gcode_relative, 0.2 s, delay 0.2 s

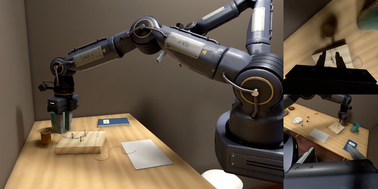R 410 -139 1101, 28 72 -64, 96 -26 13, 110. L 682 241 864, 7 1 -100, 9 -100 0, 31. Camera 95 804 1119, 43 -89 -17, -90 -43 0

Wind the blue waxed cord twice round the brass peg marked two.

T2 G91 G1 X-1.2 Y-0.1 Z-11.8 A0.0 B0.0 C0.0 S26.0
